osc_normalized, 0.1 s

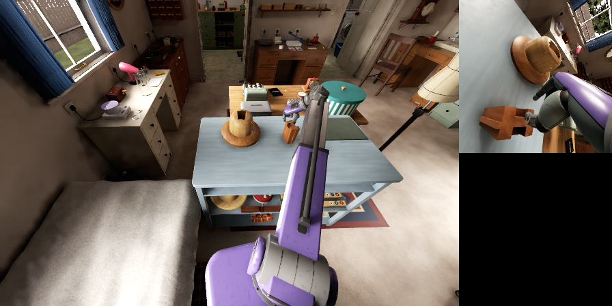R 726 -353 159, 21 -24 -95, 49 86 -11, 13, tips 15 25 122, 15 70 123, 6 36 87, -9 31 78, -18 32 71. Base. Head -12 49. Camera 30 148 755, 65 -13 -75, -20 -98 0

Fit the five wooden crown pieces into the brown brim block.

[-0.022, -0.041, -0.006, 0.005, -0.079, 0.160, 0.73, 0.000, 0.000, 0.000, 0.000, 0.000, 0.000, 0.000, 0.000, 0.000, 0.000, 0.000, 0.000, 0.000, 0.000, 0.000, 0.000, 0.000, 0.000, 0.000, 0.000]
